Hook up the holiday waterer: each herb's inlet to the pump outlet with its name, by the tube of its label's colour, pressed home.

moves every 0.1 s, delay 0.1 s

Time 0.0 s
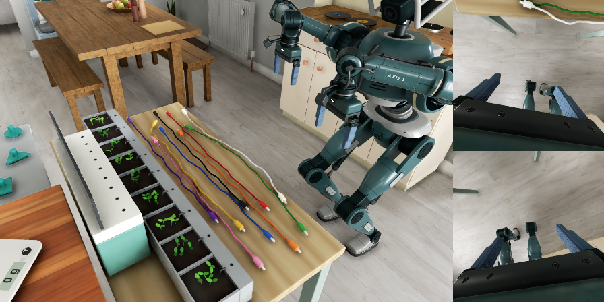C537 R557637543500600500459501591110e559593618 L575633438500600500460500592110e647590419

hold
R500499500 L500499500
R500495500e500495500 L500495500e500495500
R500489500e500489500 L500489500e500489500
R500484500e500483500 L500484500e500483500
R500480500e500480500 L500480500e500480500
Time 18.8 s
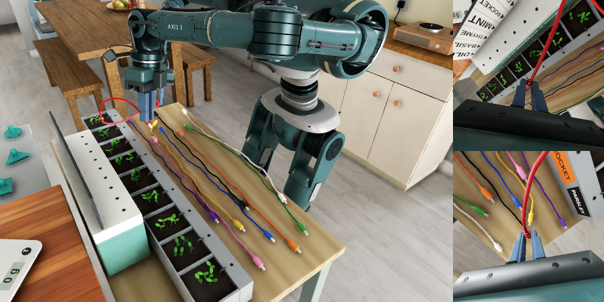C537 R434649512487599492403486482012e457568585 L448605418488597480527523594012e519546389

R502491467486505497500 L455488526505493513500e482501527
R502492467486504496500 L457488526506493513500e484500527
R501491467487504496500 L458488525505493514500
R500491466487505497500 L459495522505493514500
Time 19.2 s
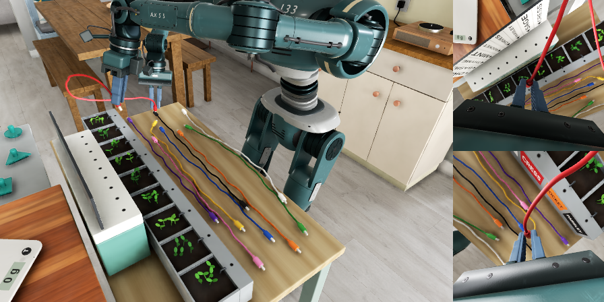C537 R435645498491596473401488491012e454568582 L429599429471595486512518597012e510546400

R499492465487505497500 L460505518506493513500
R496494465487505497500 L464518512506493513500
R494495465487505497500e489500486 L469528506505493513500
R490498465486504497500e488500482 L474535500505493514500
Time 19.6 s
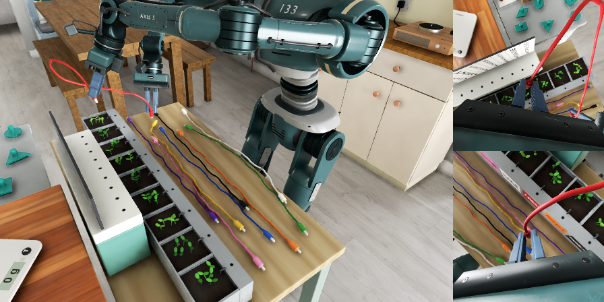C537 R435642482493589456400492501012e450569577 L412601437455589489499511599012e505552411

R486500464487504497500e487503480 L477539497505493513500
R483503465489504497500e487508478 L480538497505494511500
R482504469491503498500 L483534498504495509500
R486503478494502499500 L488524498502497506500
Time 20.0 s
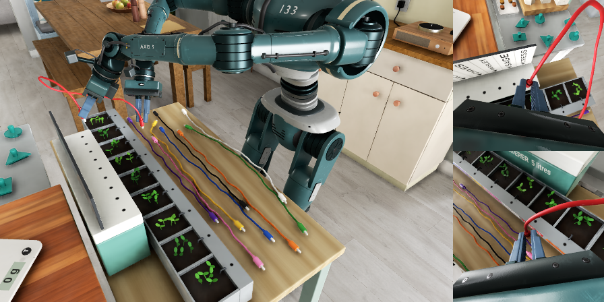C537 R429642467494580440400498508012e444570569 L401616436441580490487503599012e503563413

R492502486 L493515499
R497501494 L497507499
R499500499
hold
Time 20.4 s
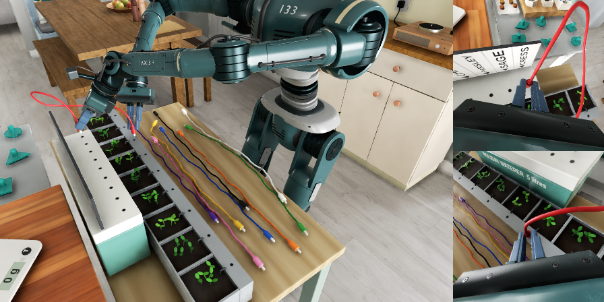C537 R425643460494577436400500510012e442572563 L397624436437577490484500599012e502569416

hold
hold
hold
hold
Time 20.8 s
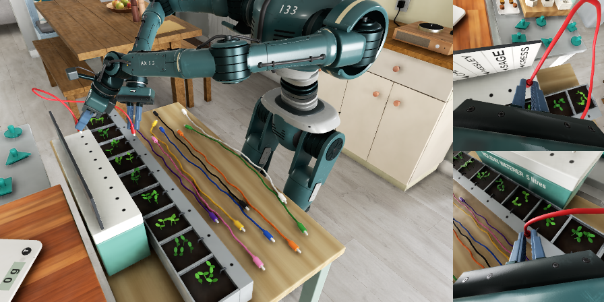C537 R425643460493577436400500510012e442572563 L397624436437577490484500599012e502569416

hold
hold
hold
hold
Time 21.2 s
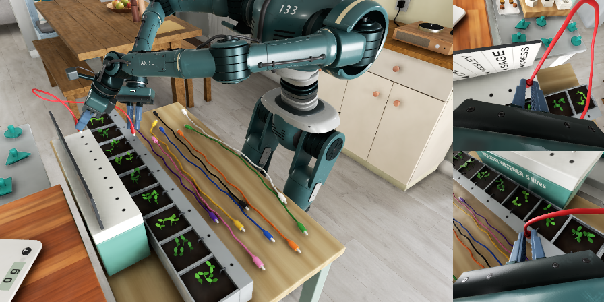C537 R425643460493577436400500510012e442572563 L397624436437577490484500599012e502569416

hold
R499502499 L500501501
R498503499 L499503501e500498503
R498506500 L499506501
R499509500 L499507501
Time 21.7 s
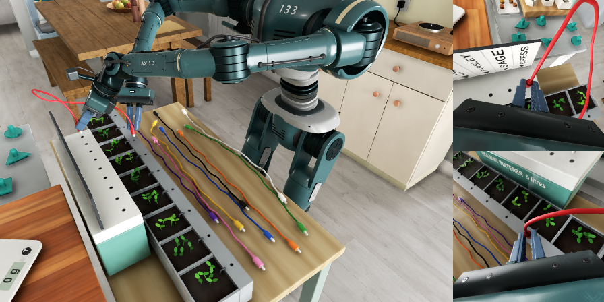C537 R425643460493577436400500510012e441572563 L397624436437577490484500599012e502569416

R500509500 L500508501
R500508500 L500507500
R500509500 L500509500
R500510501 L500511500
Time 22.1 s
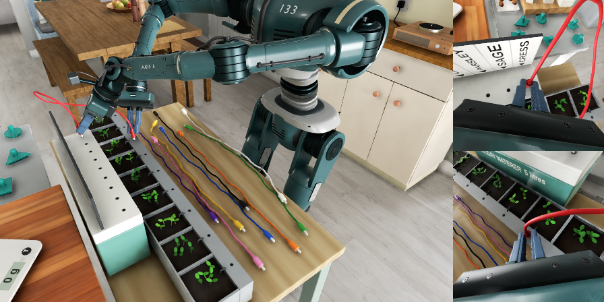C537 R424647460493577436400499510012e441574562 L397627436437577490484500599012e501570417

R500512501501500500500 L500514500
R500513502502500499500 L500514500501500498500
R500512502 L500513500
R500510502 L500513500
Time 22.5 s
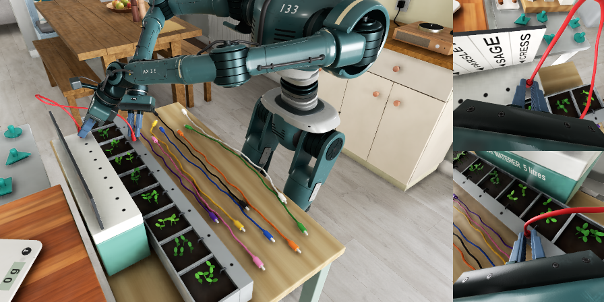C537 R424650460493576436400499510012e441575561 L397630436436576490484500599012e501573418

hold
R500510502503500499500
hold
hold
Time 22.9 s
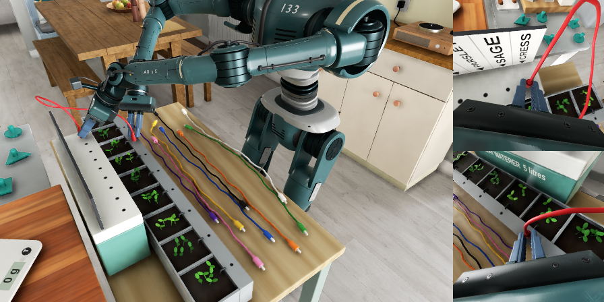C537 R424650460493576436401499510012e441575561 L397630436436576490484500599012e501573418

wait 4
R500511502
L500514500
R500512502 L500515500
L500516500
R500513502 L500517500500500496500
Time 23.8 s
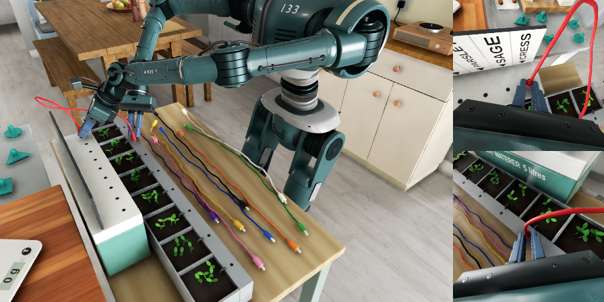C537 R424650460492576436401498510012e441575561 L397630436435576490484500599012e501573418

hold
hold
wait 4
R500510501503500499500 L500512500500500497500
R500507501502500499510 L500508500500500498510
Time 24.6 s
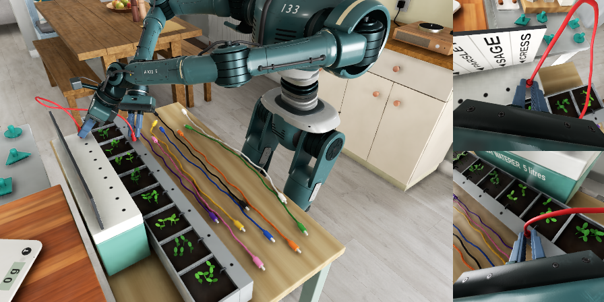C537 R424650460492576435401498510012e441575561 L397630436436576490484500599012e501573419

R500504500501500500500 L500504500500500499500
R499497498499500501500 L500498500500500500500
L500498501500500501500
R501498501 L500497500
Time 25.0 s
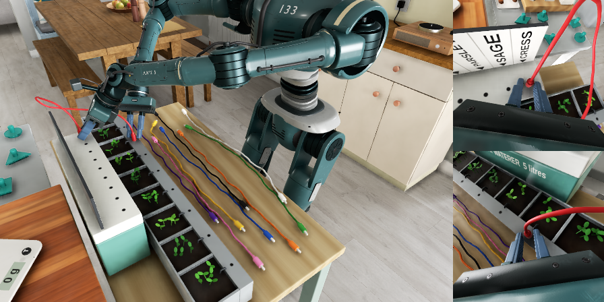C537 R424651460492576436401498510022e441576561 L397631436436576489484500599022e502573417

R503496504 L502492500
R505493509 L505483500
R512493520501500500500 L510472501500501499500
R519494530502500500500 L515464502499501498500e505469484
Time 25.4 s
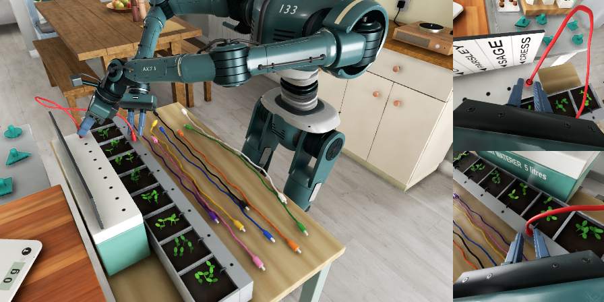C537 R425649462492576436401498510022e442575564 L398627436435575489484500599022e502570415

R523496538505499500500e518490531 L519458503498503494500
R524498541509498500500 L522455503496505490500
R520498537512498501500 L525454501495506488500
R516499531515498501500 L529457500495507486500
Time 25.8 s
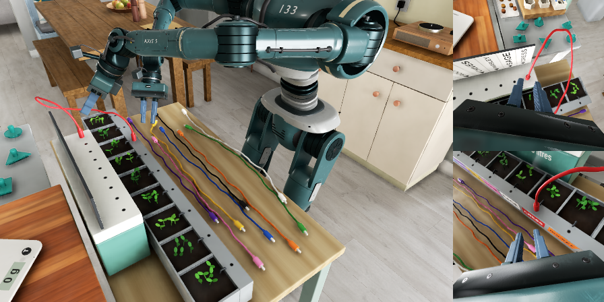C537 R434647477492581441400497509022e450571577 L406609437441580490488504599022e505556409

R512498526516498500500 L535462496494508485500
R509498522516498500500 L540470491494508484500
R507498521516498500500 L543484486494508484500
R507499521516498500500 L545497483494508484500e515487480
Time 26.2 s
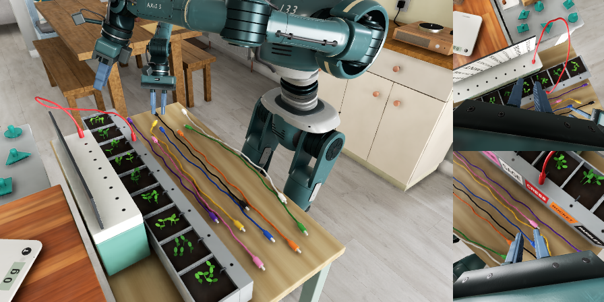C537 R440646489493592461400494505022e453569581 L421592436458590488501514599022e509545404

R506498522516498500500 L546508481494508484500e515492479
R504498523516498501500 L547515479494508484500e514497478
R503498522516497501500 L547521479494508484500e513502478
R501499522516497500500 L546524479494508484500e513503480
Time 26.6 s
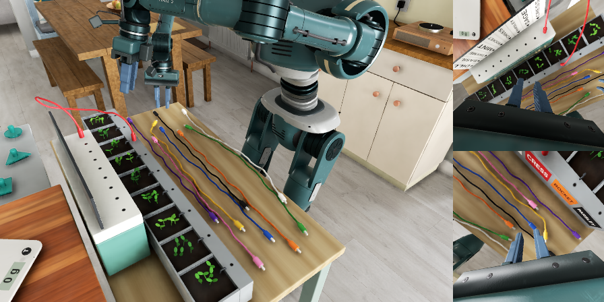C537 R443645499493598483400493501022e452568580 L440594428477596484517520596022e516541395

R500499523516498500500 L545528480494508483500
R498498524516498501500 L544530481494508483500
R498498523515498501500 L542532482494508484500
R497499522515498500500 L541534482494508484500
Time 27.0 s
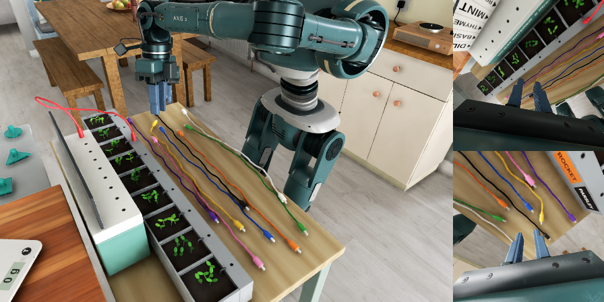C537 R443644509492599507400493495022e450567577 L460605420498597477534523591022e521543387

R497499521516498500500 L539534483494508484500
R496500520516498501526 L538534484494508485526e503511493
R494501520516498501500 L538534484494508485500e501512495
R492503521516498500500 L538534485494508484500e500514496
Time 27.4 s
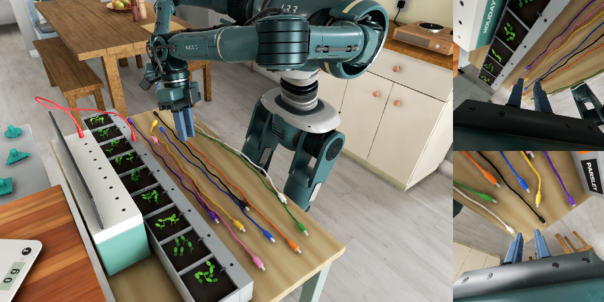C537 R441643518491595529401493490028e447567574 L477620413516593467550521584023e523548383

R490506520516498500500e491500486 L537534485495508484500e499516497
R488509518516498501500 L537534486494508485500
R486511512516498501500 L536533485494508485500
R486514504516498500500 L532533484494508485500
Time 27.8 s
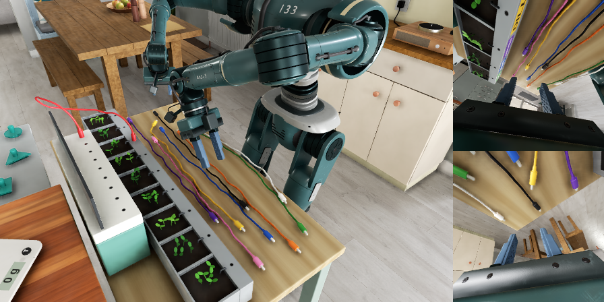C537 R437646527489585551401495486048e443568567 L493635406532584456564515576048e523555381

R487516488515497500500 L525532482494508485500
R490518473515497501500 L517532479494507485500
R494518461513498501500 L508529477495506488500
R497517455509499501500 L502525478497505491500
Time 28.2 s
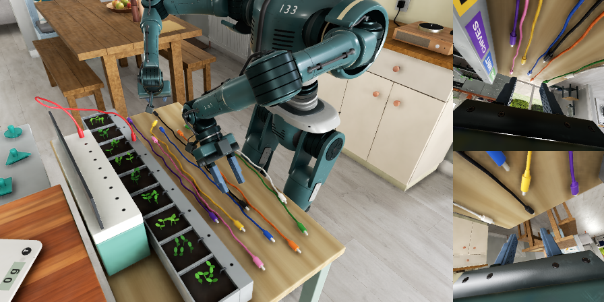C537 R432652523486571569402499482048e437573548 L505649398545571445574505567048e520565383

R499514459505499500500 L499519483498503495500
R500510469e502510464 L497514487499502498500
R500505483500500500500 L498507493
L499502498
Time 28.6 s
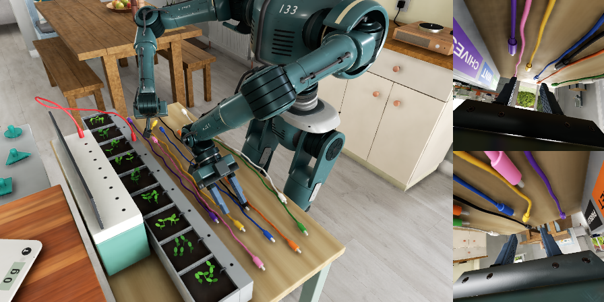C537 R431659506485564575402500481048e436581526 L505658390548564440578500563048e519572384

hold
hold
R500500500
hold
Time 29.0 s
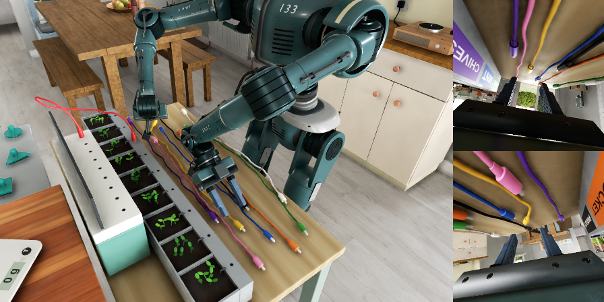C537 R431659504485564575402500481048e436581525 L504658390548564440578500562048e519572384

hold
R500503503500499500478 L501503498500500500473
R499506506 L503506496
R498511509500499500500 L506511493
R497514511 L507514491
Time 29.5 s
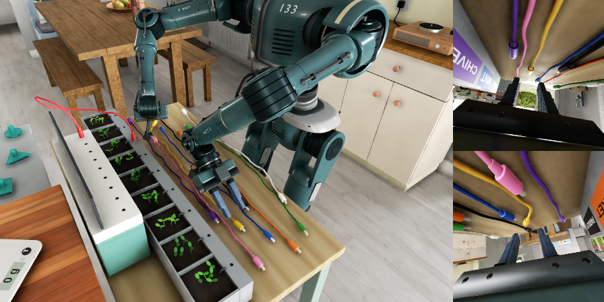C537 R431661506485564575402500480033e436581525 L505660389548565440578500562033e520573384

R498515509 L506515493
R499515505 L503515496e506516497
R500513502 L501513498
R500510500500499500474 L501511499500500500479
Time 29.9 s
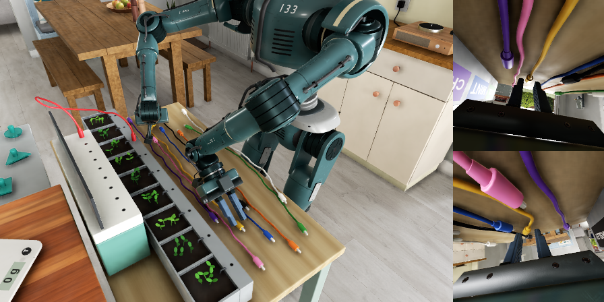C537 R430667509484564575402500479026e437584527 L507667386548564440578500562021e522578383

R500506500 L500506500
L500503501
R499504500
hold
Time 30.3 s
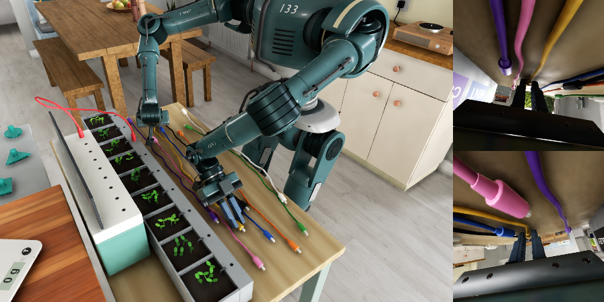C537 R430669509484564575402500479013e437586526 L507668386548564440578501562012e522580383

hold
R499499500 L500499501
R500494501 L500493501
R506487505498501501500 L498484500501500501500
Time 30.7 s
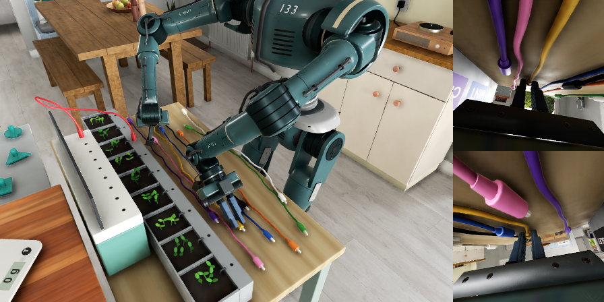C537 R430668509484564575402500479012e437586526 L507668386548564440578500562012e522580383

R516483510497502502500 L495477500501499503500
R530485517494503503500e498488527 L490473499503496507500
R541488521490504504500e500488534 L485472496504494510500
R545489517487506505500 L482469491505492513500
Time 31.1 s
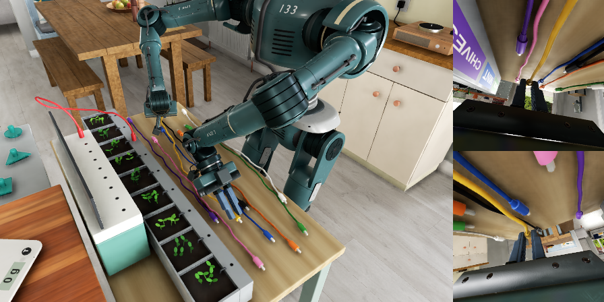C537 R439662515483569570402495482012e436582534 L504658385545570444576504565012e524573379

R543489507486507506500 L481466487506491515500
R536490491485507506500 L481465483507491516500
R529492478485506506500 L481465480506491516500e529474482
R524493467485506507500 L480465480506491516500e526478486
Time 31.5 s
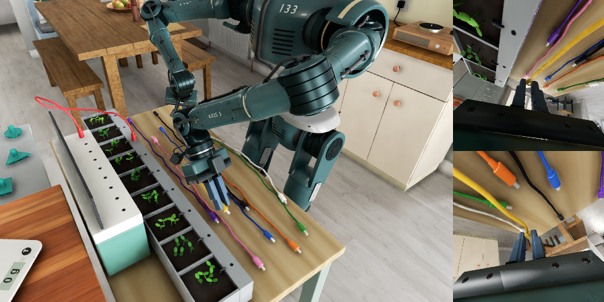C537 R456657515482581555402483493012e437579545 L496643379534583456565514575012e534562372

R521492459485506507500 L479465482506491516500e524481489
R519491453484507507500 L479466485506491516500e522485491
R518491449484507506500 L478466488506492516500e520487493
R516491446485506506500 L477467492506492516500e516489495
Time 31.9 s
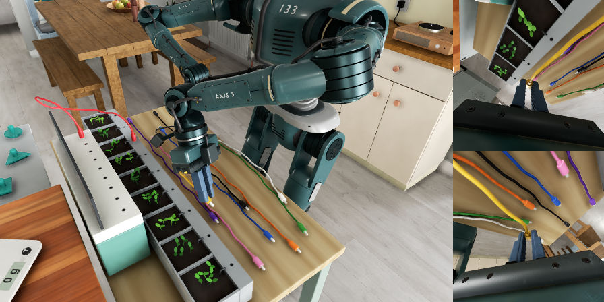C537 R466654497478590537404473508012e436582536 L487627372517593467550520584012e544554366

R515491445485506507500 L477468495506491516500e514491496
R513490444485506507500 L477470497506491515500e511494497
R512491444485506506500 L477473499506492515500e508495498
R511491443485506506500 L475476500506492515500e506495499
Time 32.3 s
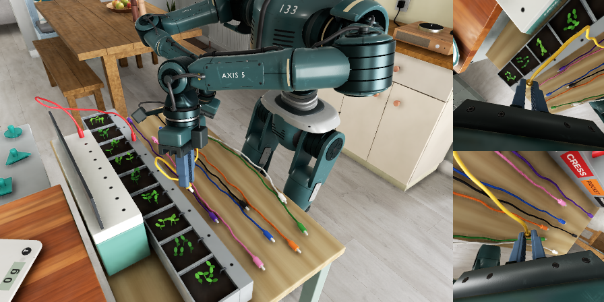C537 R472649473471594519409467524012e437584518 L477614370498597477533522592012e551550365

R510491443484505507500 L475478500506492515500
R508491443484505507500e513499462 L476480500506492516500
R507491442485506507500e515499463 L477480501506491516500
R505491442485506507500e517499465 L477484501506491516500
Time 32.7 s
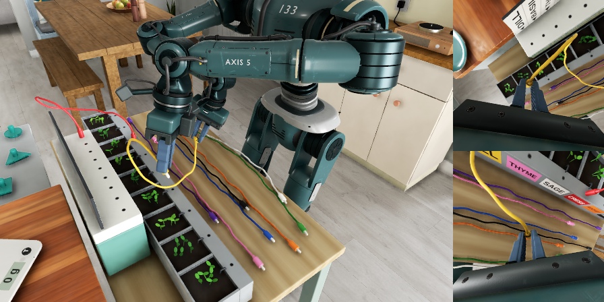C537 R477646448463593501415465539012e443585501 L467604370478596484517520597012e553548364

R504492442484506507500e518500468 L476492501506492516500
R501492443484506507500e518499471 L476506500507492516500
R497493446484506507500e517498475 L477519498507491516500
R487496452484505507500e512499484 L477530497506491516500
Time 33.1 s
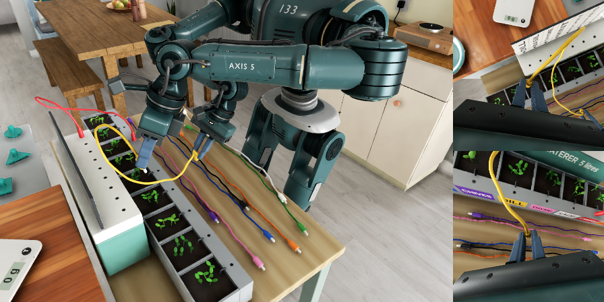C537 R478642423453587485423468555012e451585486 L456603370458590489499512599012e554551363

R477500460484505507500e507501492 L478536498506492516500
R471503470486505506500e502501498 L479537498505493514500
R469504479489504505500 L482534498504494512500
R475504486493502504500 L487525499503497507500
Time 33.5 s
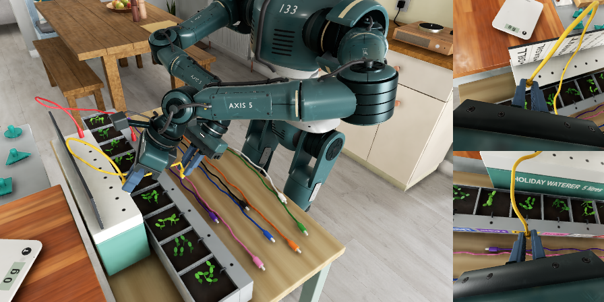C537 R469642407444577471430474567012e455585481 L447618368440579489486503599012e554561362

R484503492497501502500 L492515500501499503500
R493501497 L496507500
hold
hold
